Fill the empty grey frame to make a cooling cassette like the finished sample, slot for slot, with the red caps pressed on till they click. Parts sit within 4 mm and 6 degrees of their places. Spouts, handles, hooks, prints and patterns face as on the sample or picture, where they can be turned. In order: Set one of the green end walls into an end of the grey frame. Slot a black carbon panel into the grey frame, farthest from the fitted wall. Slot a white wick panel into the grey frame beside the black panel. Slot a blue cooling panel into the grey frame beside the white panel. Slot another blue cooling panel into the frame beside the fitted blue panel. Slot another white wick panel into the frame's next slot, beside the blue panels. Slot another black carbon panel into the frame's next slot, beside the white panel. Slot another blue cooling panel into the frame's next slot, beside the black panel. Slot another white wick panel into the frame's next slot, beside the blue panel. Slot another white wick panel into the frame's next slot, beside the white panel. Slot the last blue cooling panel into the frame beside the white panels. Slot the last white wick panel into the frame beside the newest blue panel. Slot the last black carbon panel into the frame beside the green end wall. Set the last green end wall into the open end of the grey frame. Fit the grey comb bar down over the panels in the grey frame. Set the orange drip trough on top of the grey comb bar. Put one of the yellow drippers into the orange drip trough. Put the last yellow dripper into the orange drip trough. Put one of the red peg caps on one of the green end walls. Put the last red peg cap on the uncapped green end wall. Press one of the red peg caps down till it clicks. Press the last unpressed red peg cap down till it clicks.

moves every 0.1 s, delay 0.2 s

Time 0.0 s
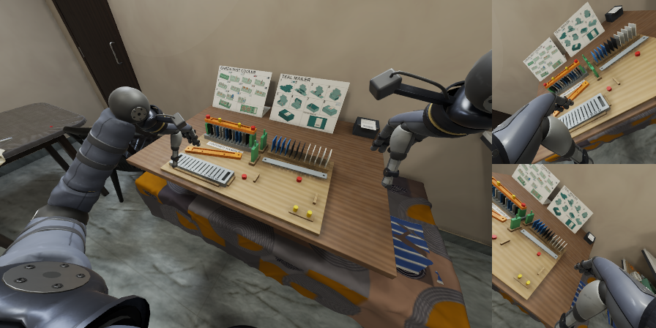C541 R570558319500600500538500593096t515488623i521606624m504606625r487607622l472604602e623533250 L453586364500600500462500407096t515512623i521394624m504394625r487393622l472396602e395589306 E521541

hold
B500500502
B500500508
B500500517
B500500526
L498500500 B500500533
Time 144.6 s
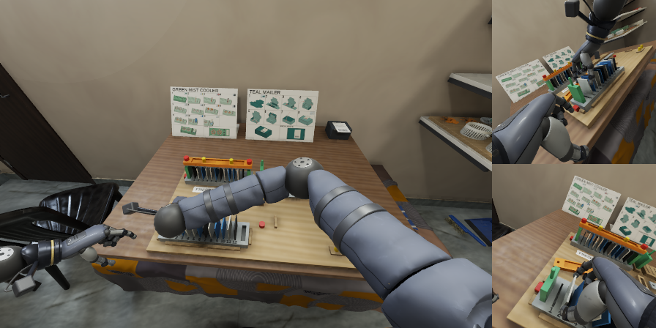C541 R442632333469595504509499600041t515509624i515585626m506545563r490543556l478541551e533571321 L405637311542590509447532422047t515496624i515412626m506457574r490460566l478461559e362572217 E490541

Rm500500506r500500504
R501494500r500500504l500500502
R501485500l500500502
R506477503m500500501r500500502
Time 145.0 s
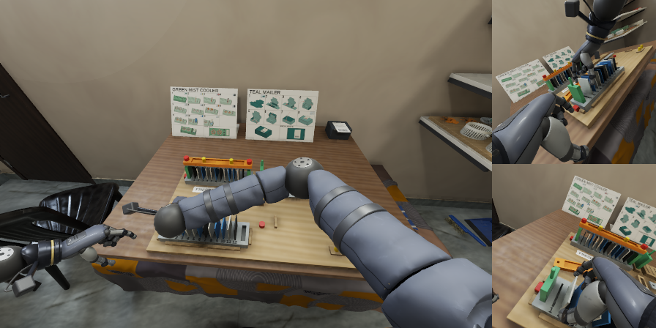C541 R442632333469595504509499600046t515505624i515588626m506544571r490541563l479539557e533571321 L405637311542590509447532422047t515496624i515412626m506457574r490460566l478461559e362572217 E490541

R516472508r500500502l500500502
R529478514r500500501e531484509
R542490520e543490508
R549499523e552493506
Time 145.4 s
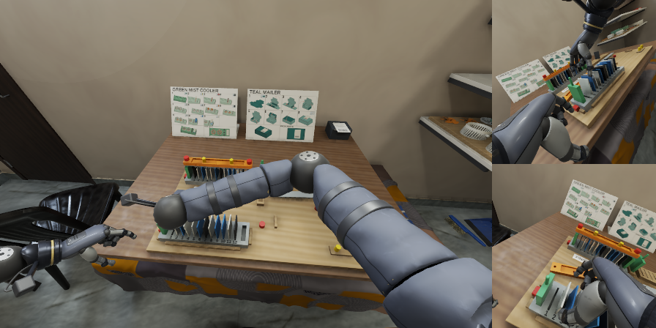C541 R445623334469595504509499600046t515505624i515588626m506544574r490540565l478539559e537567323 L405637311542590509447532422047t515496624i515412626m506457574r490460566l478461559e362572218 E490541

R550502524499500501500e553496502
R549502524e553497498
R549502524e551495495
R549502524e549494492
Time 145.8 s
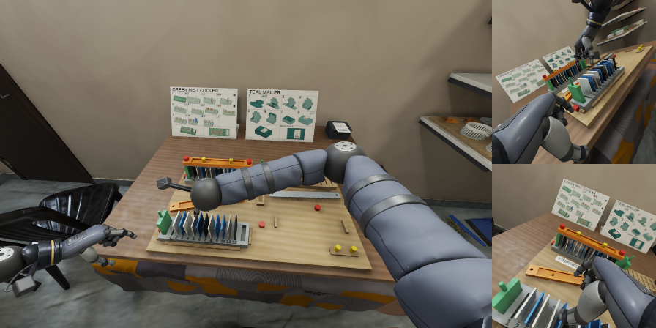C541 R464621343468595504509499600046t515505624i515588626m506544574r490540566l478539560e557564325 L405637311542590509447532422047t515496624i515412626m506457574r490460566l478461559e362572217 E490541

R549502524e547495489
R549502524e546496486
R549502524e543496484
R549502524e541495482
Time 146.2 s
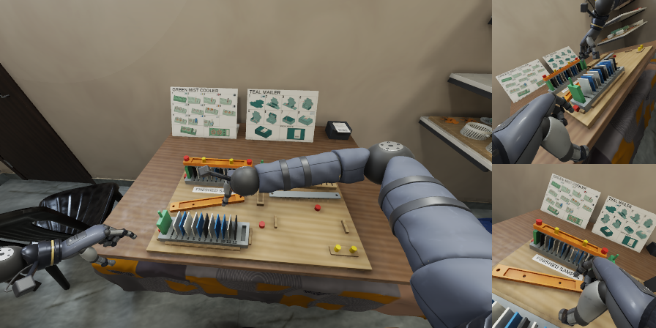C541 R485622353468595503509500600046t515505624i515588626m506544574r490540566l478539560e578562321 L405637311542590509447532422047t515496624i515412626m506457574r490460566l478461559e362572217 E490541

R549502524e538493481
R549502524
R549502524500500501500
R550502524
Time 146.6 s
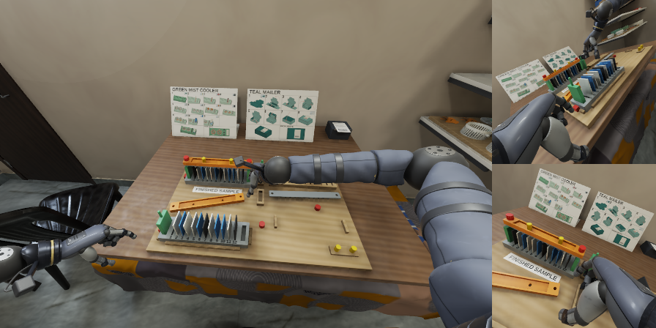C541 R507622363468595503509500600046t515505624i515588626m506544574r490540566l478539560e596559313 L405637311542590509447532422047t515496624i515412626m506457574r490460566l478461559e362572217 E490541

R550502523e524494481
R549502524e519493484
R548501524e517494485
R549502524e514496487
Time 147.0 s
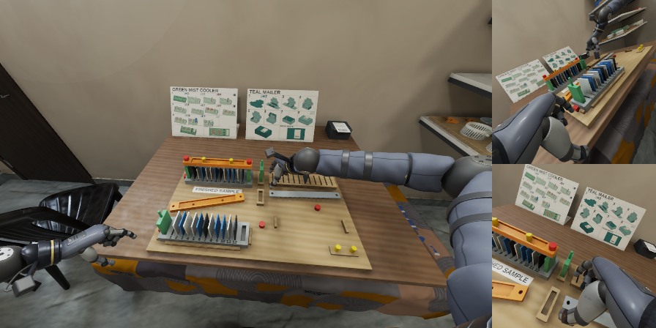C541 R528624373467594503509500600046t515505624i515588626m506544574r490540566l478539560e608558304 L405637311542590509447532422047t515496624i515412626m506457574r490460566l478461559e362572217 E490541

R549502524
R549501524
R549501523
R543505520
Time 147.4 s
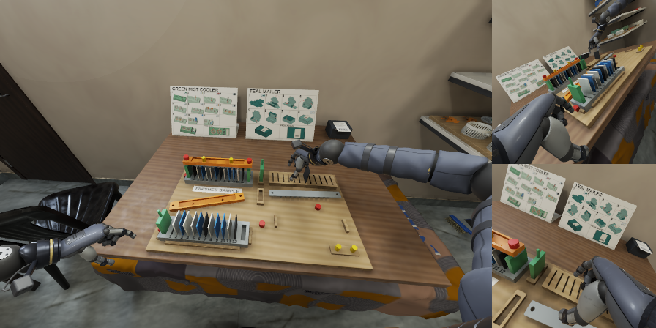C541 R549623383467594503509500600046t515505624i515588626m506544574r490540566l478539560e614555299 L405636311542590509447532422047t515496624i515412626m506457574r490460566l478461559e362571217 E490541

R532511516
R519516509500500500500e497503503
R507518504
R501515500
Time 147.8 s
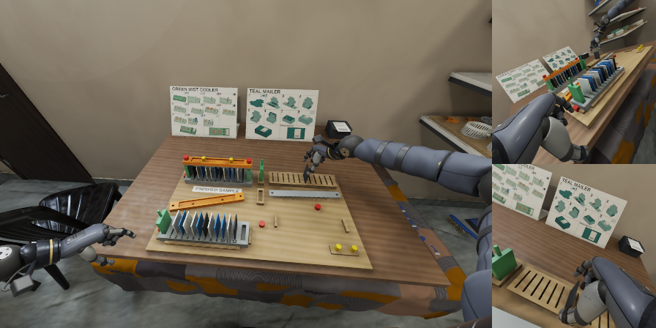C541 R566625391467594503509500600046t515505624i515588626m506544574r490540566l478539560e615556297 L405636311542590509447532422047t515496624i515412626m506457574r490460566l478461559e362571217 E490541

hold
hold
hold
hold
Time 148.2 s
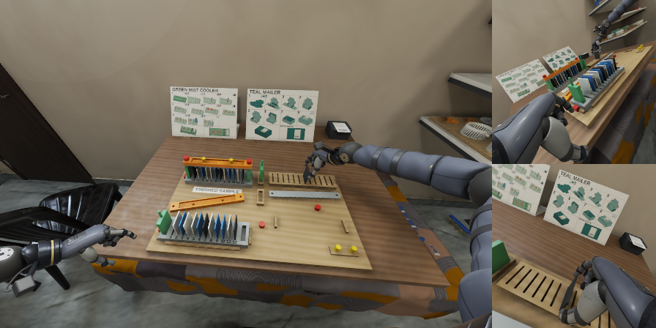C541 R569632392467594503509500600046t515505624i515588626m506544574r490540566l478539560e614558298 L405637311542590509447532422047t515496624i515412626m506457574r490460566l478461559e362572217 E490541

R500500501t500505500i500496500
Rt500512500i500489500
R500499501t500512500
Rt500502500i500499500
Rt500505500i501496500m500500498r500500498l501500498
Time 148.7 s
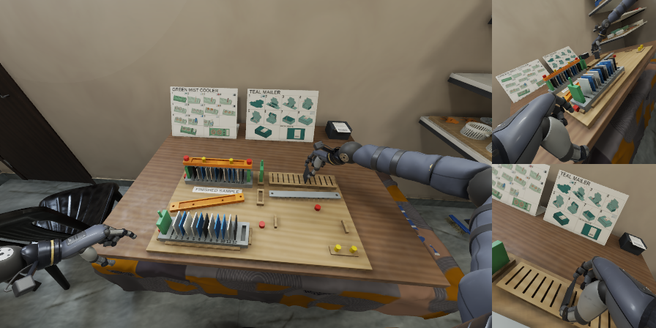C541 R569632393467594503509500600035t515512624i515581626m506544574r490540566l478539560e614558298 L405637311542590509447532422047t515496624i515412626m506457574r490460566l478461559e362572217 E490541

R500500500t500509499i501491499m500500497r500500497
Rt501510499i501489499m500500497r500500497l501500497
Rt501512498i501488498m500500497r500500497
R500499500t501513499m500500497r500500497l501500497
R500491500m500500497r500500497
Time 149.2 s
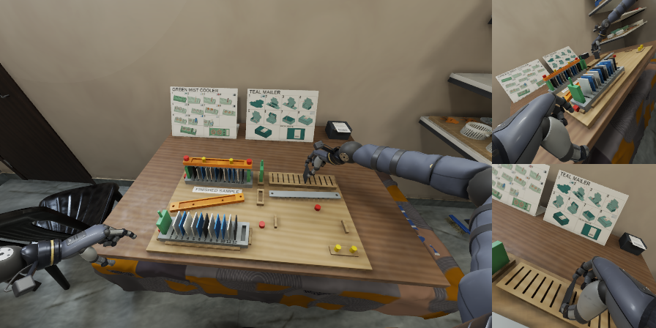C541 R569632393467594503509500600033t515514624i515580626m506544571r490540563l479539557e614558298 L405637311542590509447532422047t515496624i515412626m506457574r490460566l478461559e362572217 E490541

R499483499m500500497r500500497l500500498
R491479496m500500497r500500497l500500498
R480481492
R465486488i500488499m500500497r500501498l500501498
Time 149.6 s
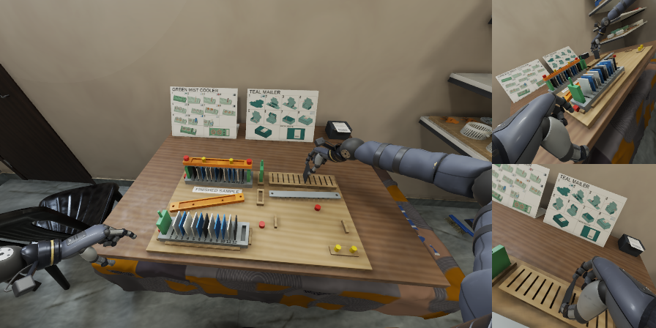C541 R569627392467594503509500600033t516514625i516580625m506544567r490540560l479539554e615557297 L405637311542590509447532422047t515496624i515412626m506457574r490460566l478461559e362572217 E490541

R455490485
R449492483500500499500e489495512
R449492482m500501498r499501499l500501499
R450492482
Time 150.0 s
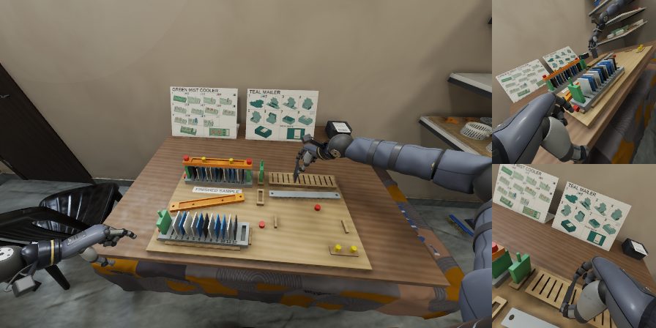C541 R553622387467594503509500600033t516514625i515580625m506544564r491541557l479540552e614555298 L405637311542590509447532422047t515496624i515412626m506457574r490460566l478461559e362572217 E490541

R450493482
R449492482i502487499r500501499l500501499e479498518
R449492483e476497519
R449492483e473496520
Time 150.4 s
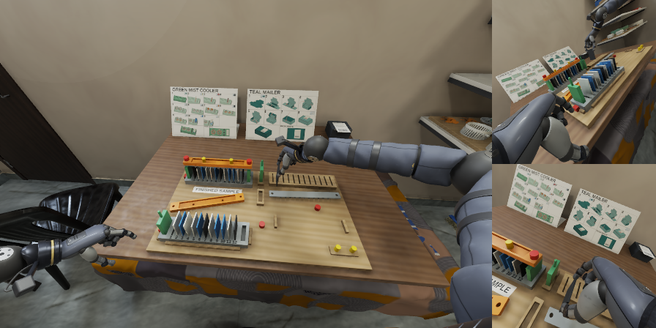C541 R534619381468595503509500600033t516514625i514580625m506545562r490542557l478541551e608555304 L405637311542590509447532422047t515496624i515412626m506457574r490460566l478461559e362572218 E490541

R450493482499500499500e469498520
R450492482e467498519
R450491482e464498519
R450492482e462498518
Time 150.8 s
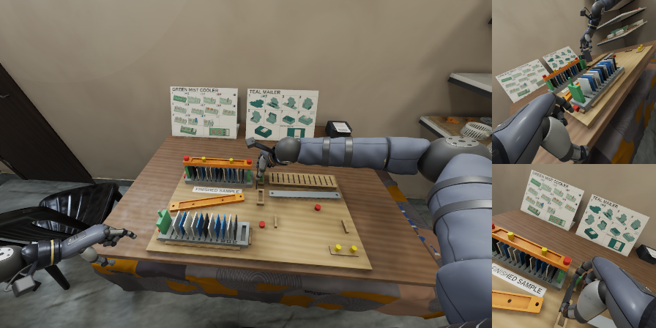C541 R509615373469595503509500600033t516514625i515580625m506545562r490542556l478542551e597553313 L405636311542590509447532422047t515496624i515412626m506457574r490460566l478461559e362572217 E490541

R450492483e459499516
R449492483e458498514
R450493482500500499500e455498512
R450492482e453499510
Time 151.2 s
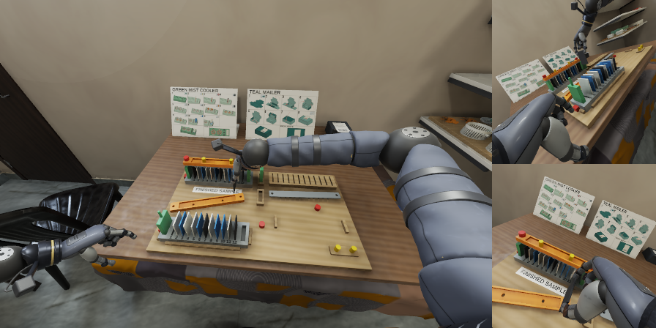C541 R488612366469595503509500600033t516514625i515580626m506545562r490542556l478542551e581553321 L405637311542590509447532422047t515496624i515412626m506457574r490460566l478461559e362572217 E490541

R450492482e453499506
R450492482e452498504
R450492483e450497500
R450491483e449495497
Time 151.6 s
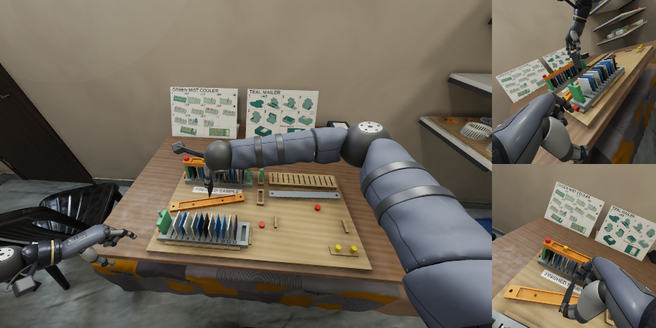C541 R466608358470595503509500600033t516514625i515580626m506545562r490542556l478542551e561551325 L405637311542590509447532422047t515496624i515412626m506457574r490460566l478461559e362572217 E490541

R452493480
R459490473501500500500
R468494464e466505493
R481504460500500499500e475523493
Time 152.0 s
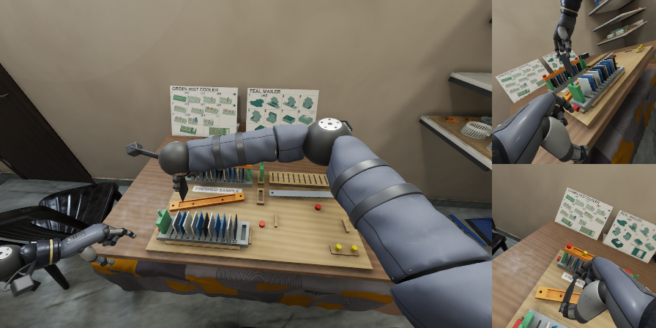C541 R445604350470595503509500600033t516514625i515580626m506545562r490542556l478542551e540550324 L405636311542590509447532422047t515496624i515412626m506457574r490460566l478461559e362571217 E490541

R491518462e484534494
R497535476e494539495
R499543491e498542494
R500538499e501538493
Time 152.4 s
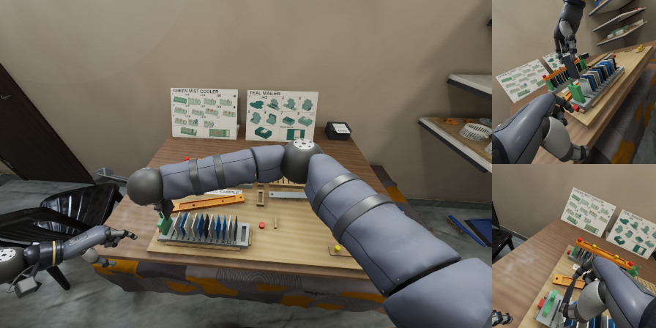C541 R437609336471596503510500600033t516514625i515580626m506545562r490542556l478542551e529559322 L405638311542590509447532422047t515496624i515412626m506457574r490460566l478461559e362573218 E490541

R501527500e500530493
R501513500e501516496
R501505500
hold
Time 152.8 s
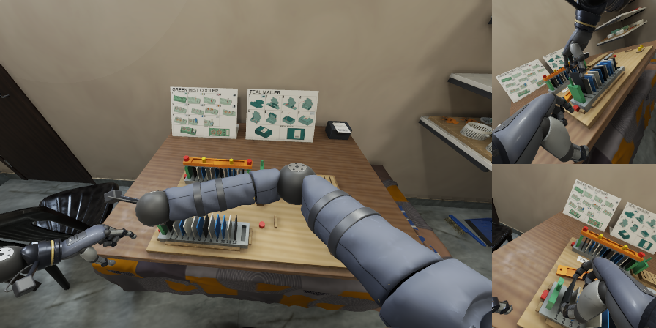C541 R437624334471596503510500600033t516514625i515580626m506545562r490542556l478542551e529574319 L405637311542590509447532422047t515496624i515412626m506457574r490460566l478461559e362572217 E490541

hold
hold
R500502499
R500504498500499500500
R500505498
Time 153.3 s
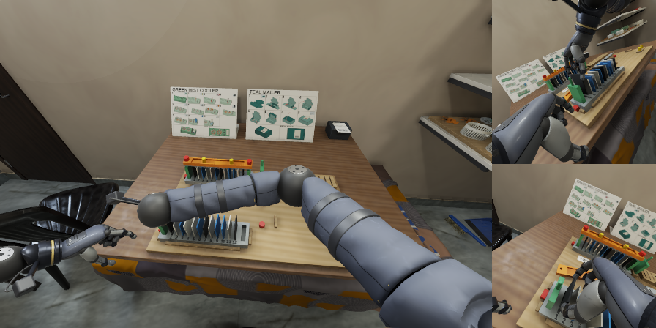C541 R437624334471596503510500600033t516514625i515580626m506545562r490542556l478542551e529575319 L405637311542590509447532422047t515496624i515412626m506457574r490460566l478461559e362572217 E490541

R500505500
R500506501
R500506500
R501505500
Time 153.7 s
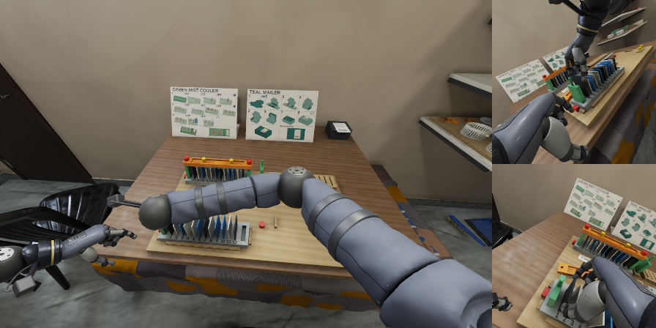C541 R437626333471596502509500600033t516514625i515580626m506545562r490542556l478542551e529576318 L405637311542590509447532422047t515496624i515412626m506457574r490460566l478461559e362572217 E490541

R501505500
R500506500e501509497
R500506500e500509497
R500506500e501508497
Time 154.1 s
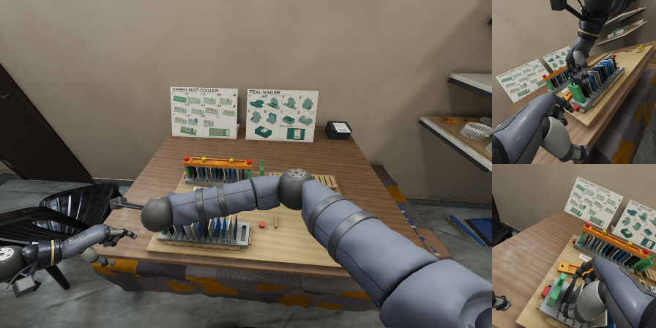C541 R437629333471596503509500600033t516514625i515580626m506545562r490542556l478542551e529578318 L405637311542590509447532422047t515496624i515412626m506457574r490460566l478461559e362572217 E490541

R500506500e501508497
R501505499e502507498
Re500504499
hold
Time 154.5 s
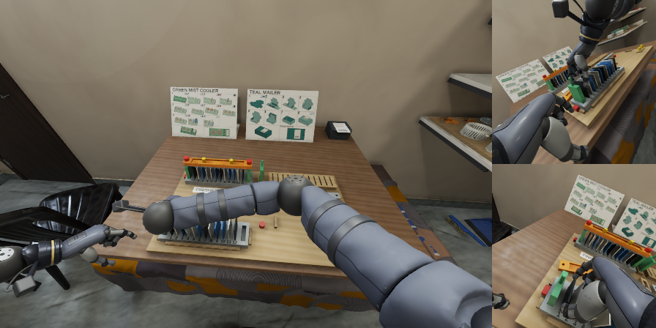C541 R437631333471596502509500600033t516514625i515580626m506545562r490542556l478542551e529582317 L405637311542590509447532422047t515496624i515412626m506457574r490460566l478461559e362572217 E490541

R500500500
hold
Rt500508499i500492499
Rt500502500i500498500
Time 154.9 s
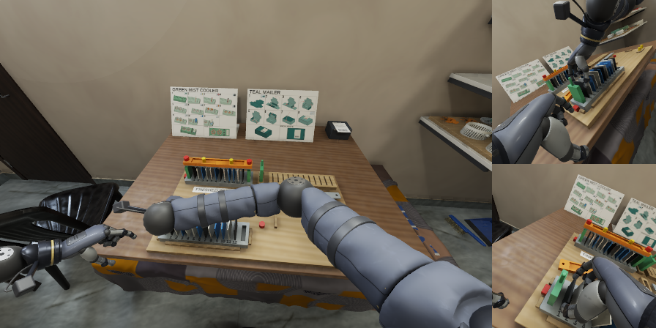C541 R437632333471596503509500600033t516514625i515580626m506545562r490542556l478542551e529583316 L405637311542590509447532422047t515496624i515412626m506457574r490460566l478461559e362572217 E490541

R500499500t500499500i500501500
Rt500498500i500502500
Rt500497500i500503500
Rt500494500i500505500m500500501r500500501l500500501
Rt500493500i500506500m500499506r500500503l500498504
Rm500499508r500499503l500499503
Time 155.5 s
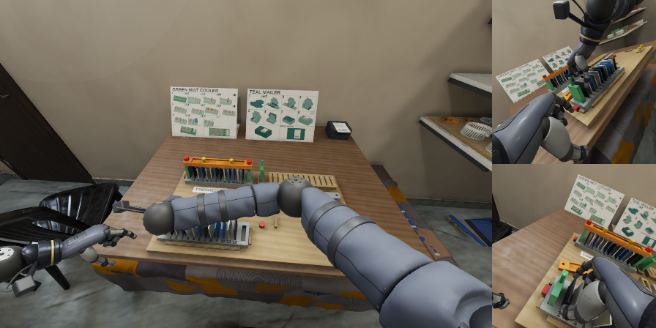C541 R437632333471596503509500600038t515511625i515583625m506545562r490542556l478542551e529582316 L405637311542590509447532422047t515496624i515412626m506457574r490460566l478461559e362572217 E490541

Rm500498508r500498506l500499504
Rm500500506r500499504
R500498500l501498504
R500490500m500501502r500500502
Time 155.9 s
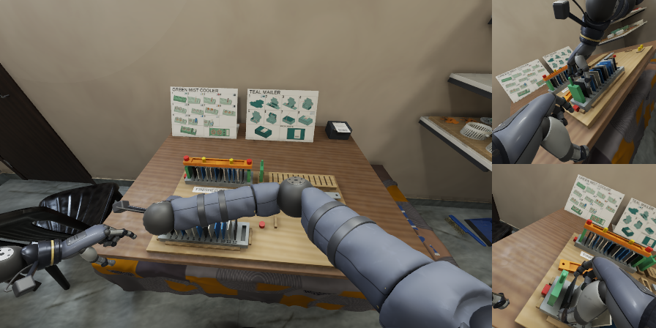C541 R437632333471596503509500600046t515505625i515588625m506543570r490541560l478541554e529582316 L405637311542590509447532422047t515496624i515412626m506457574r490460566l478461559e362572217 E490541

R503480502m500500501r500500502l501499503
R510471507r500500502
R520469515r500500502
R531478524e531487512
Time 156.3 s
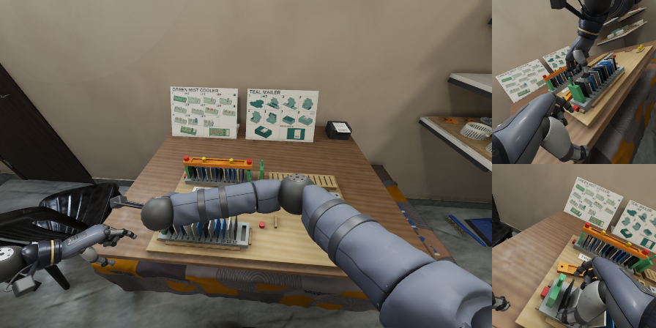C541 R437627334471596502509500600047t515504625i515588625m506544574r490540564l478539558e530581317 L405637311542590509447532422047t515496624i515412626m506457574r490460566l478461559e362572217 E490541

R539488532e539490511
R542493534r500500501e544491509
R542493533
R541493533
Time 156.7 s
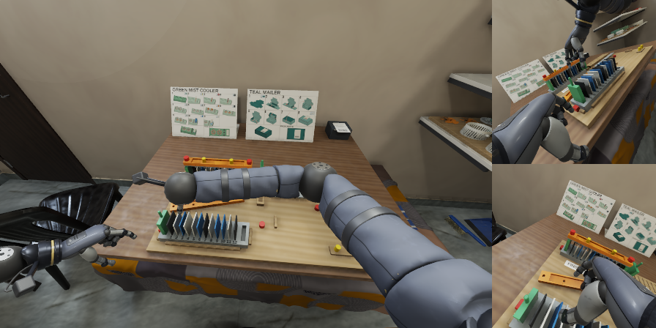C541 R451618345471596503509500600047t515504625i515589625m506544574r490540565l479539559e542576322 L405637311542590509447532422047t515496624i515412626m506457574r490460566l478461559e362572217 E490541

R541493533
R542493533e539491499
R542493533e538491497
R542493534e533492496
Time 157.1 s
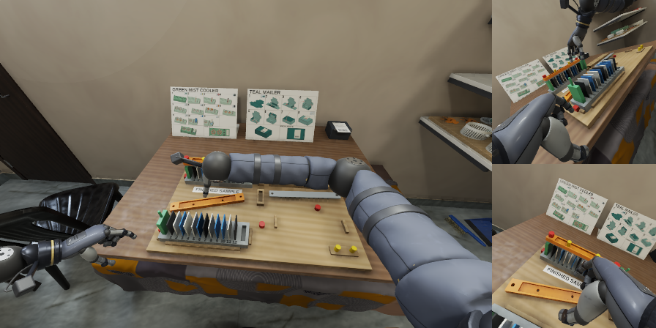C541 R469615359471596502509500600047t515504625i515589625m506544574r490540566l479539559e560573323 L405637311542590509447532422047t515496624i515412626m506457574r490460566l478461559e362572217 E490541

R542494533e532494494
R541493533e529491494
R541493533
R542493533500501500500
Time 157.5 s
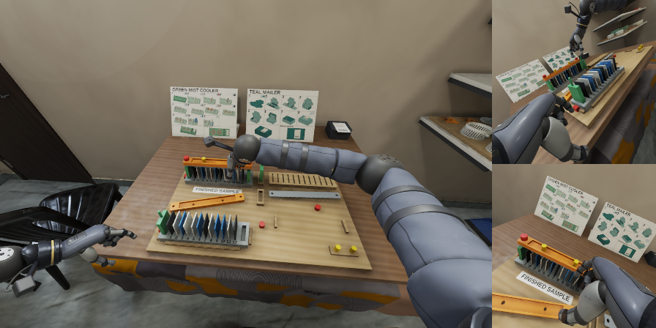C541 R488612373471596502509500600047t515504625i515589625m506544574r490540566l479539559e575570321 L405637311542590509447532422047t515496624i515412626m506457574r490460566l478461559e362572217 E490541

R542494533
R542498534
R539507532
R533523526e510506494
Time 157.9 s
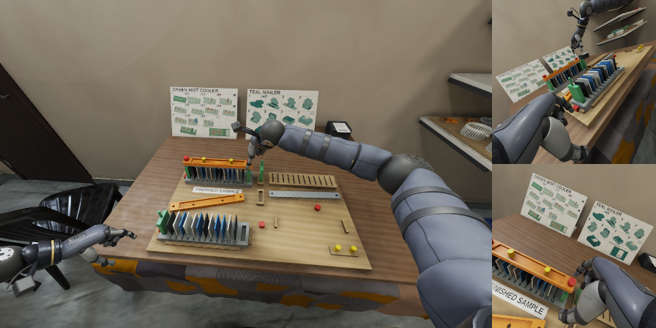C541 R503609385471596502509500600047t515504625i515589625m506544574r490540566l479539559e585567318 L405637311542590509447532422047t515496624i515412626m506457574r490460566l478461559e362572217 E490541

R524536519e505511495
R513542510e500516496
R505541503e497517497
R500531500
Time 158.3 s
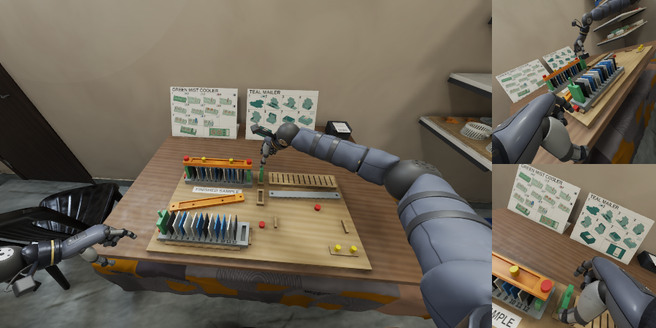C541 R518620397471596502509501600047t515505625i515589625m506544574r490540566l479539559e589569315 L405637311542590509447532422047t515496624i515412626m506457574r490460566l478461559e362572217 E490541

R499520500
R500509500
R500503499
hold
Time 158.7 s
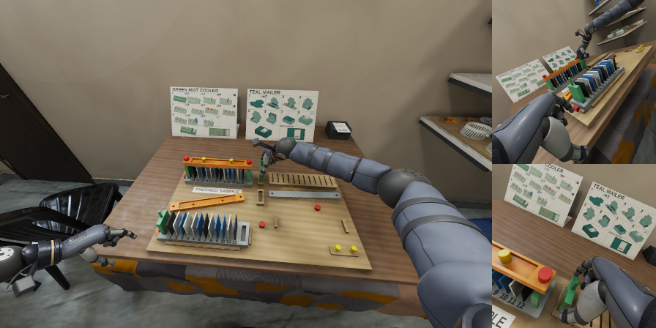C541 R519631397471596502509500600047t515505625i515589625m506544574r490540566l479539559e588575314 L405637311542590509447532422047t515496624i515412626m506457574r490460566l478461559e362572217 E490541

hold
R500500501t500504500i500494500
Rt500511500i500488500
R500499501i500488500
Rt500510500i500495500
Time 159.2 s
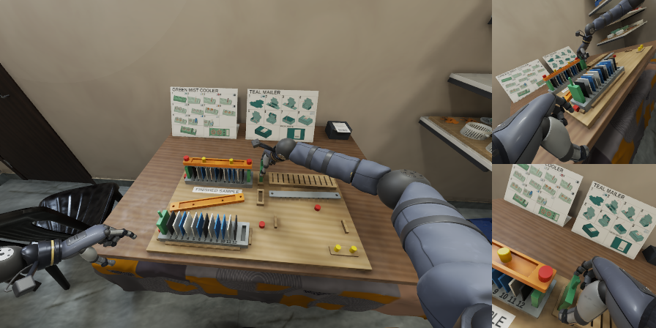C541 R519632397471596503509500600045t515505625i515587625m506544574r490540566l479539559e588576314 L405637311542590509447532422047t515496624i515412626m506457574r490460566l478461559e362572217 E490541

Rt500502500i501495500
Rt501513498i502484497m500500498r500500498l500501498
Rt502523496i503473494m500500497r500500497l501500497
Rt502528494i503472493m500500497l501500497
